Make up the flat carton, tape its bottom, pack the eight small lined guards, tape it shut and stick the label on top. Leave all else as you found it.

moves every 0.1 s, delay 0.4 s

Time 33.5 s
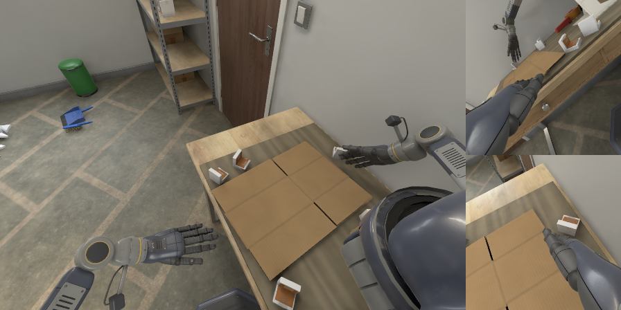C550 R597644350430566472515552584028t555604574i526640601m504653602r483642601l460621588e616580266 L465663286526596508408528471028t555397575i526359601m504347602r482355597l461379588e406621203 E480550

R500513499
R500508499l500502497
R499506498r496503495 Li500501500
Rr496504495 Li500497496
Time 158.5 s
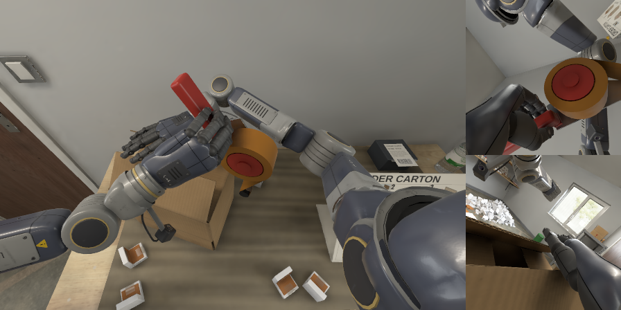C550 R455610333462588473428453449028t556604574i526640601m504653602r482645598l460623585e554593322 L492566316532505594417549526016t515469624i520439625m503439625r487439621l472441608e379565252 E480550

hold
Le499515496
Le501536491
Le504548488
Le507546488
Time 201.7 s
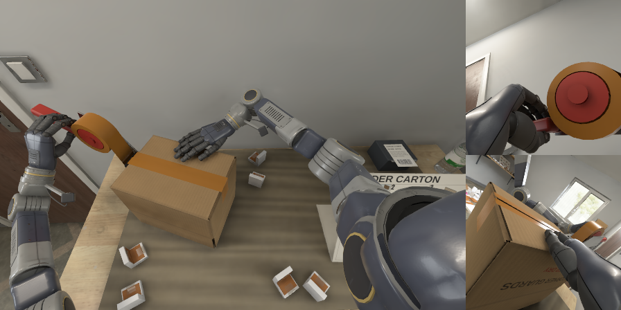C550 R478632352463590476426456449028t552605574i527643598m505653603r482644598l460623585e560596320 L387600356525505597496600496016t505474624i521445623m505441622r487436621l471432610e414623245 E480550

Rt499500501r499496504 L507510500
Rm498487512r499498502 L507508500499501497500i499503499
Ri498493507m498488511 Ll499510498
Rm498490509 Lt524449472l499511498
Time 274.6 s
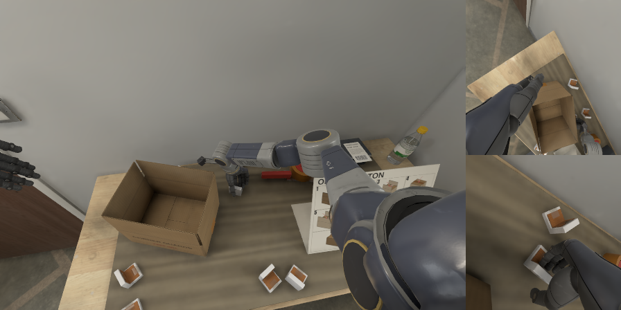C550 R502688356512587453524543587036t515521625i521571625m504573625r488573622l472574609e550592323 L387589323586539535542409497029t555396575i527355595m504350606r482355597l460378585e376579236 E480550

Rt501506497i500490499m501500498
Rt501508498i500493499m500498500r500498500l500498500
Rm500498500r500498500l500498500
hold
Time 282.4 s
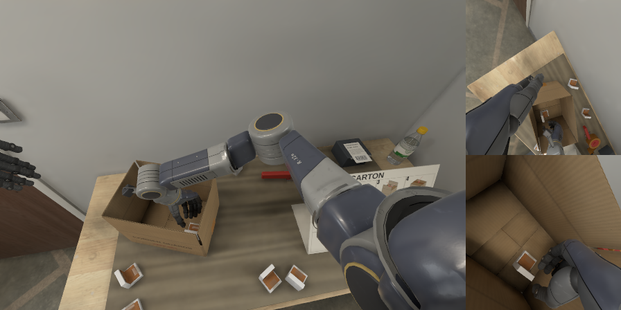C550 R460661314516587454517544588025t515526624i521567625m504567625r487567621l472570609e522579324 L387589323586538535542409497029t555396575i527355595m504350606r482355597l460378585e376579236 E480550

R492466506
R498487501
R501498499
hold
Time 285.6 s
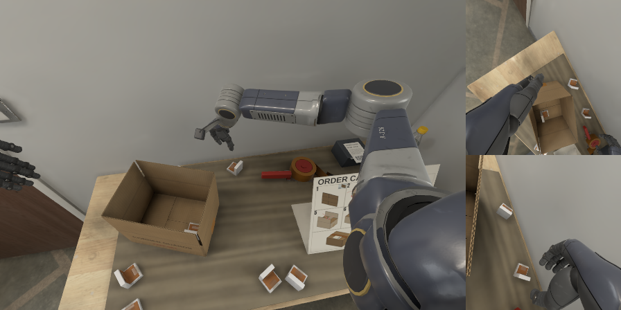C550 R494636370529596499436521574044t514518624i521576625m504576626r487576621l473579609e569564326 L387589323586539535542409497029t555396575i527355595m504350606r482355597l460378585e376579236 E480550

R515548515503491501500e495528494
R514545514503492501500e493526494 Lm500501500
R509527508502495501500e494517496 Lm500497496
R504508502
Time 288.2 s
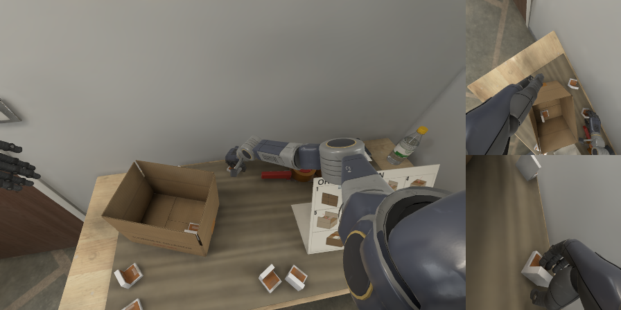C550 R505689385525596512420514558043t514518624i521576625m504576625r487576621l473579609e563595319 L387589323586539535542409497029t555396575i527355595m504350606r482355597l460378585e376579236 E480550

Rt500500499i500498499m500499499r500493500l500494500
Rt500504498i500496499m500498499
Rt501510497i500495499m500498499
Rt501511497i500495498m500497499
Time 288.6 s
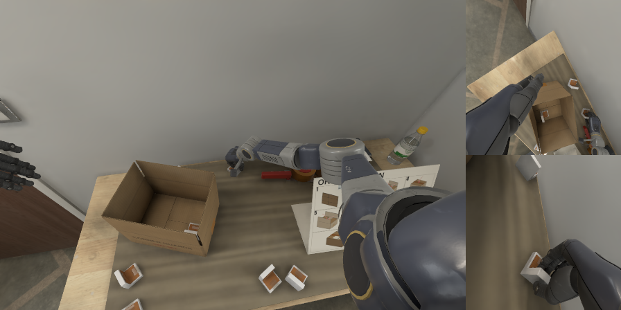C550 R505689385525596512420514558015t515531624i521561626m504560626r487561622l472562609e563595319 L387589323586539535542409497029t555396575i527355595m504350606r482355597l460378585e376579236 E480550

Ri500494498m500497499l500499500
Ri500493498m500497499r501498499
Rl500499500
hold
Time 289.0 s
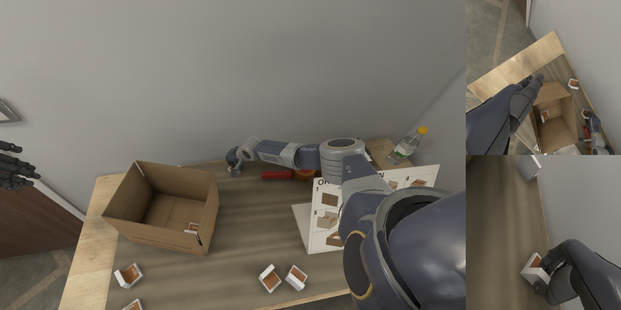C550 R505689385525596512420514558013t515531624i521560626m504559625r487556622l472557609e563595319 L387589323586539535542409497029t555396575i527355595m504350606r482355597l460378585e376579236 E480550

Ri499494498
R501496499e499496503
R500478499e508485505
R500458498e516476507
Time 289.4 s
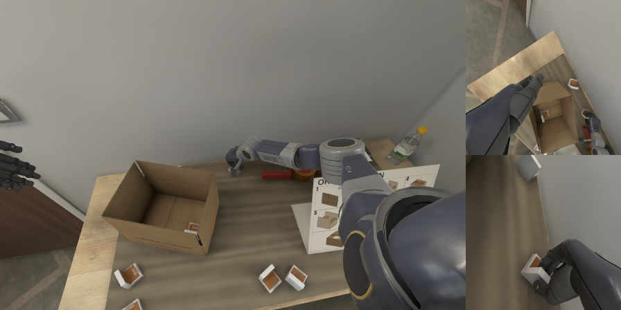C550 R505689385525596512420514558011t516532624i522559625m504558625r488555622l472556609e563595319 L387589323586539535542409497029t555396575i527355595m504350606r482355597l460378585e376579236 E480550

R497450495500502500500e517472506
R494450491500504500500e512473506
R491452488499506500500e508474505
R489453486499508500500e503475506
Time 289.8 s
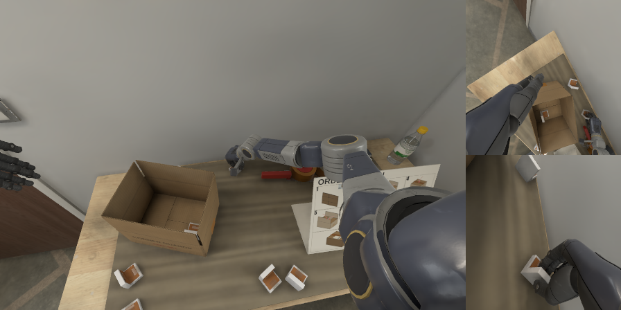C550 R505687384525596512420514558010t516533623i521559625m504558625r488555621l472555609e565591320 L387589323586539535542409497029t555396575i527355595m504350606r482355597l460378585e376579236 E480550

R487453485500508500500e500476506
R487453485500508500500e499476505
R488453485500508500500e497475505
R488453485500507500500e495474505
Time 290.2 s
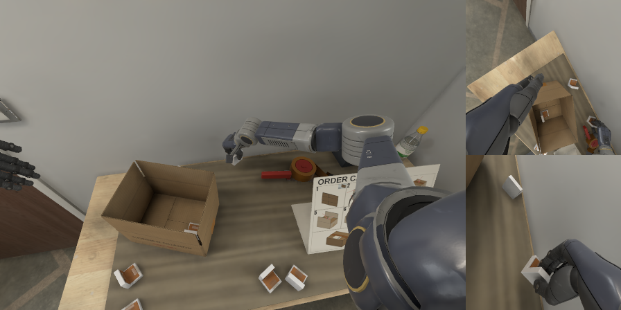C550 R503663381526596510423514563010t516533623i521559625m504557625r488555621l472555609e572579323 L387589323586539535542409497029t555396575i527355595m504350606r482355597l460378585e376579236 E480550

R487454485499507500500t499508498i500493498m500497499l500499500
R486456484499508500500
R485461482500508500500
R483467479500508500500e483481505
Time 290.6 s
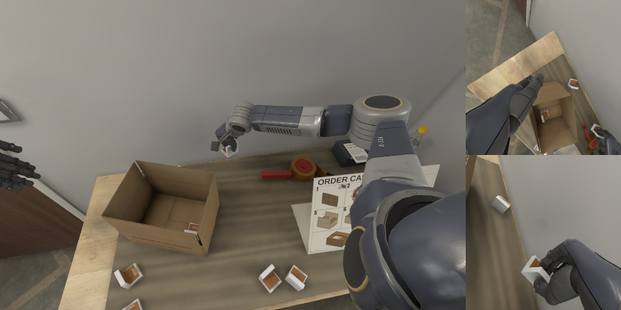C550 R498645376527596508431513571010t516533623i521559625m504557625r488555621l472555609e573568325 L387589323586538535542409497029t555396575i527355595m504350606r482355597l460378585e376579236 E480550

R481475477499511499500e476482506
R478482475499515499500
R475488473500517500500
R474494471500517500500
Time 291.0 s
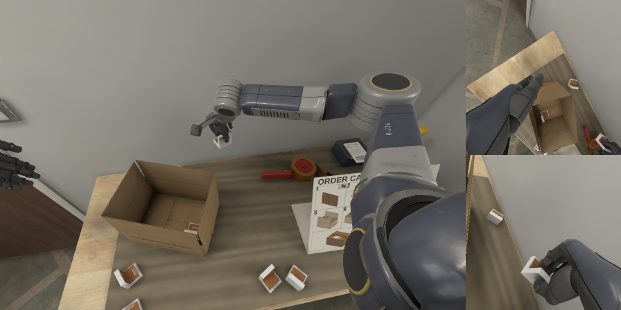C550 R491624368527596504440513579009t515533624i521558625m504557625r488555621l472554609e569559326 L387589323586539535542409497029t555396575i527355595m504350606r482355597l460378585e376579236 E480550

R475499470500517500500e460500504
R475502469500518500500t500509497e458501502
R474505469500518500500e454505499
R473509468500517500500e454507496
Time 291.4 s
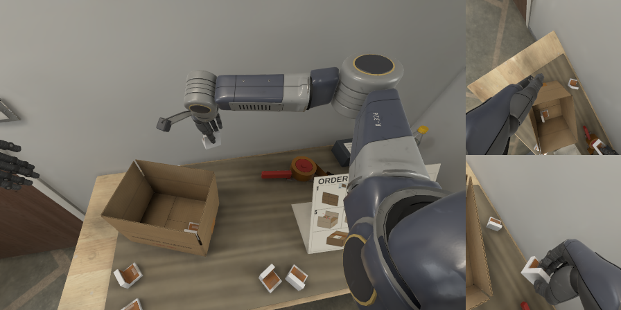C550 R481615357527596498458514590009t515533624i521558625m504557625r488555621l472554609e557552329 L387588323586539535542409497029t555396575i527355595m504350606r482355597l460378585e376578236 E480550

R472512467500517500500
R472514467500517500500 Lm500501500
R473516467500517500500 Lm500497496
R476515470500516500500e460512485
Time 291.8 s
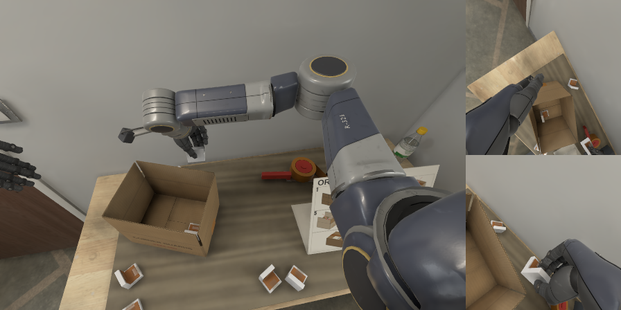C550 R469617344526596491484514598009t515534623i521558625m504557625r488555621l472554609e539554330 L387589323586539535542409497029t555396575i527355595m504350606r482355597l460378585e376579236 E480550

R486510481500510500500e475507489
hold
hold
hold
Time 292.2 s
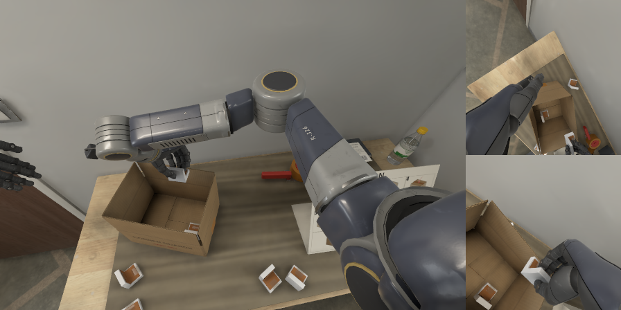C550 R456623330523596485509514599008t515534623i521558625m504557625r488555621l472554609e519560326 L387589323586539535542409497028t555396575i527355595m504352608r482355597l460378585e376579236 E480550

R501499500
R500499499
R504510499
R511529501
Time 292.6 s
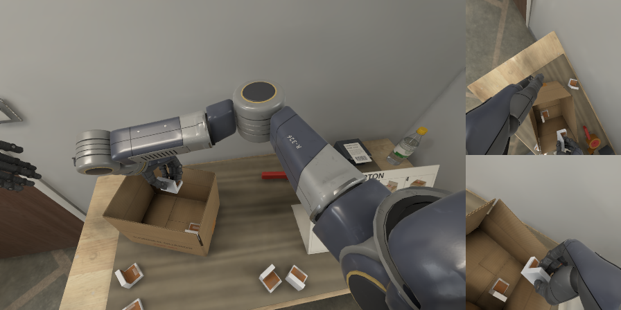C550 R453626325522596483518513597008t515534623i521558625m504557625r488555621l472554609e513562323 L388589323586538535542409497029t555396575i527355595m504350607r482355597l460378585e377579236 E480550

R517543503t501508498m501497499
R518547503e510523502
R518547503e509521501
R517546502e510521500
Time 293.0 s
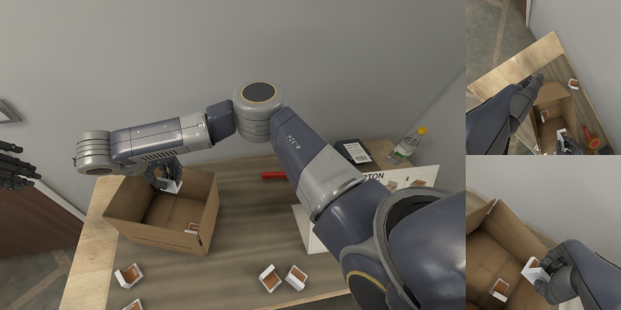C550 R453627325522596483518514597008t515534623i521558625m504557625r488555621l472554609e513563323 L387589323586538535542409497029t555396575i527355595m504350606r482355597l460378585e376579236 E480550

R517546502e509523498
R517546502e508523497
R515544502e507521496
R511539502e502520494
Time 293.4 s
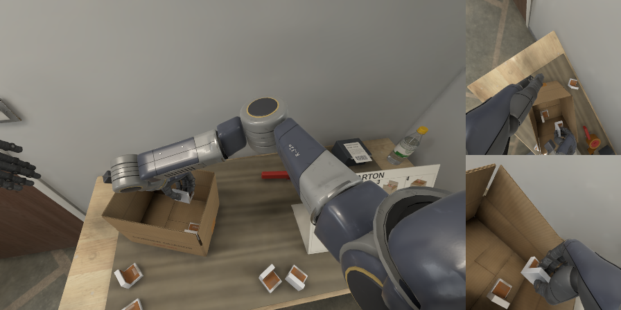C550 R458644326522596483518514597008t515534623i521558625m505557625r488555621l472554609e518572324 L387589323586539535542409497029t555396575i527355595m504350606r482355597l460378585e376579236 E480550

R507533501e499518493
R503529499e496516492
R501526499e495513492
R501526499e494514491
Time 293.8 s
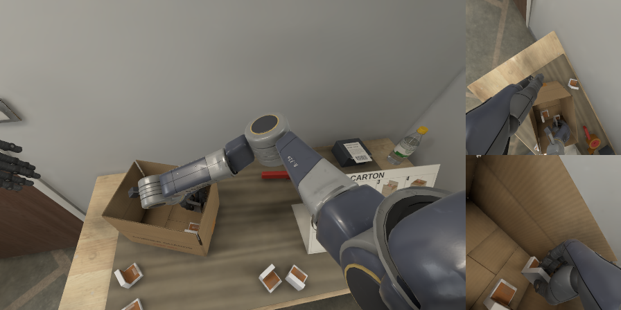C550 R466667328522596482518514597009t515534623i521558625m505557625r488555621l472554609e521582323 L387589323586538535542409497029t555396575i527355595m504350606r482355597l460378585e376579236 E480550

R501520499e495512492
R502509500e498505496
R501501500500500501500
hold
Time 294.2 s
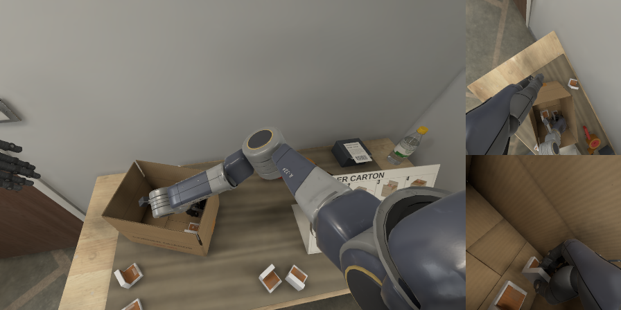C550 R467681328522596482518514597009t515534623i521558625m505557625r488555621l472554609e520589320 L387589323586539535542409497029t555396575i527355595m504350606r482355597l460378585e376579236 E480550

hold
hold
Rt500504499i500497499m500498499
Rt499500500i500499500m500499500r500499500
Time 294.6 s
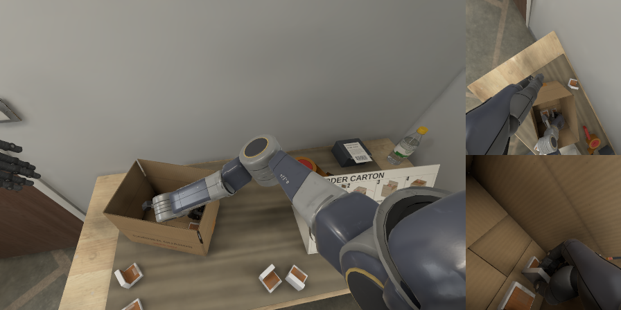C550 R467687328521596482518514597009t516533623i521558625m505556625r488555621l472554609e519592318 L387589323586539535542409497029t555396575i527355595m504350606r482355597l460378585e376579236 E480550

Rt500499500i500502500m500502500r500502500l500502500
Rt500498500i500503500m500503500r500503500l500503500
Rt500497500i500504500m500504500r500505500l500505500
Rt500494500i500507500m500508500r500510500l499509500
Rt500496500r500509500l500510500
Rt500498500l500509500
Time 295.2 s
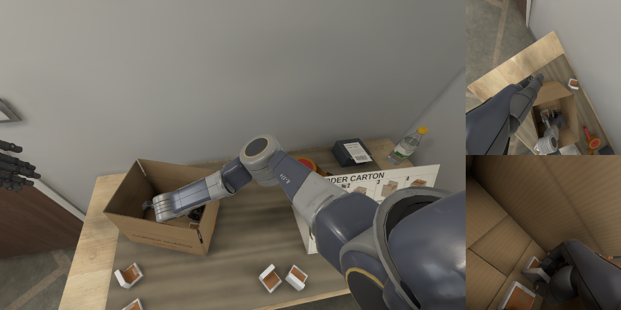C550 R467686328521596482518514597011t515532624i521559626m505557625r488555621l472555609e519592318 L387589323586538535542409497029t555396575i527355595m504350606r482355597l460378585e376579236 E480550

Rl501505500
hold
R501487499
R499465499
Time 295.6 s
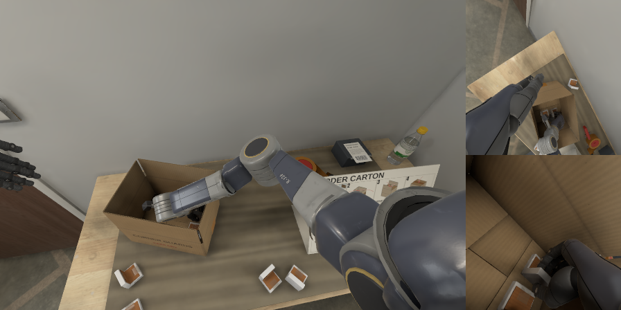C550 R467686328521596482518514597023t515527624i521565625m505565625r488565621l471564609e519592318 L387589323586538535542409497029t555396575i527355595m504350606r482355597l460378585e376579236 E480550

R495450499e503474513
R490447497e497472510
R486447496e493474506
R484448496e490476503
